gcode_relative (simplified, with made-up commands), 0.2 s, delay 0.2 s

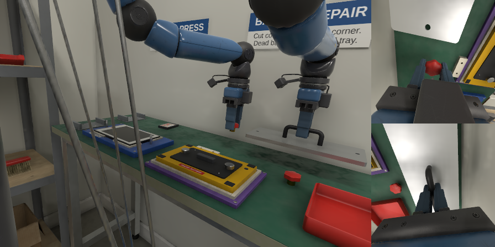R 558 -179 101, 0 0 -100, 99 12 0, 12. L 509 17 86, -1 0 -100, -99 -14 1, 34. Base. Camera -76 -338 244, 69 68 -24, 71 -70 6

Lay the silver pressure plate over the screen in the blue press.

T1 G91 G1 X-0.8 Y0.4 Z1.5 A0.0 B0.0 C0.0 S0.0
T2 G91 G1 X-0.6 Y-0.2 Z0.6 A0.0 B0.0 C0.0 S0.1
